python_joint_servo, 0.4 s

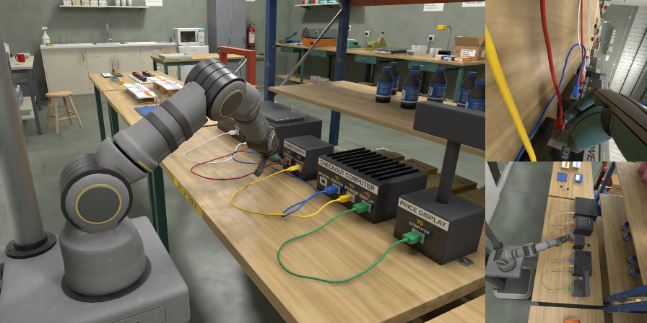R joints 2 51 37 88 -28 -9 -69, 613 305 41, 78 3 -62, 0 100 5, 1, tips 15 31 104, 15 50 105, 6 38 53. Torso joints 513. Base. Camera 16 -604 444, 43 83 -35, 89 -45 0
arm.servo_j([0.030, 0.888, 0.637, 1.540, -0.489, -0.160, -1.197])
arm.gripper.move(0.001)
arm.move_thumb(0.015, 0.031, 0.104)
arm.move_index(0.015, 0.050, 0.105)
arm.move_middle(0.006, 0.038, 0.053)
torso.move(0.513)
base.move(0.000, 0.000, 0.000)

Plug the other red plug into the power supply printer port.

arm.servo_j([0.018, 0.875, 0.620, 1.554, -0.475, -0.175, -1.197])
arm.gripper.move(0.005)
arm.move_thumb(0.015, 0.027, 0.104)
arm.move_index(0.013, 0.054, 0.105)
